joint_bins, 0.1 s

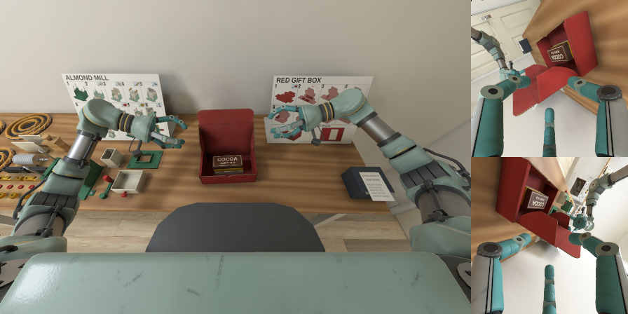R joints 52 48 -48 90 -79 80 94, 509 -143 210, -1 92 -40, 7 40 91, 69, tips 0 -42 147, 37 22 147, -37 21 147. L joints 33 45 -19 96 -102 101 94, 477 198 189, 3 -88 -47, -12 46 -88, 69, tips 0 42 147, 37 -21 147, -37 -21 146. Torso joints 412. Base. Head 0 55. Camera 99 0 616, 57 0 -82, 0 -100 0

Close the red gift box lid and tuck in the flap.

123 127 133 131 130 122 109 88 128 131 128 125 127 128 130 126 128 125 131 125 133 125 124 109 93 128 123 126 122 132 125 134 132 125 128 128 128 128 128 128
